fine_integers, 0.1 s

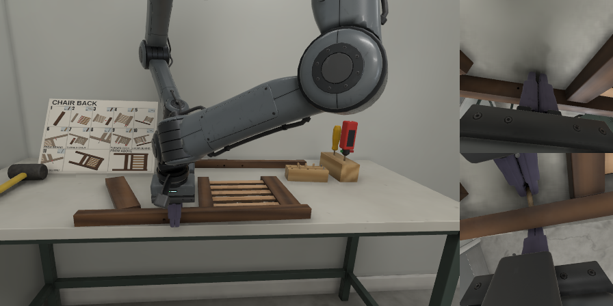R -45 38 20, 13 24 -96, 88 -47 0, 0. L -6 109 18, -20 -37 -91, 88 -47 0, 6. Base. Camera -297 -523 349, 57 78 -25, 81 -58 4
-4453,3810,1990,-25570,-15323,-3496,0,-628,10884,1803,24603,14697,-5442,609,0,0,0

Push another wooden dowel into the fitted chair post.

-4330,4149,1990,-25567,-15320,-3500,500,-923,10400,1803,24600,14701,-5441,0,21,5,5
